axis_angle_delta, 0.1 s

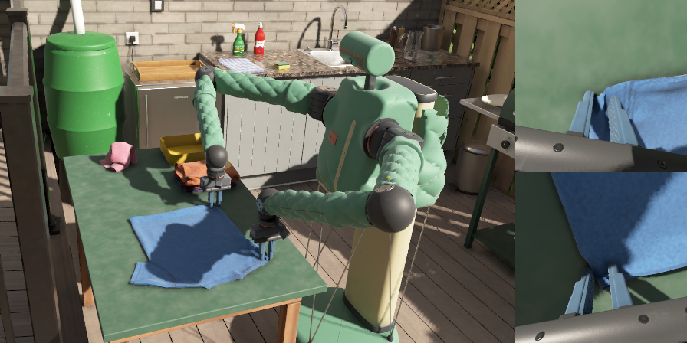R 571 -183 814, 1 0 -100, 100 0 1, 20. L 528 200 817, 0 0 -100, 100 0 0, 21. Base. Camera 1232 1521 1856, -40 -81 -44, -91 41 7

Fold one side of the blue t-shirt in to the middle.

right position: 0.3 0.0 -0.2; rotation: -0.24 0.97 -0.04 0.6; gripper: 1.5
left position: 0.2 0.0 -0.3; gripper: 1.6
base: 0.0 0.0 0.0
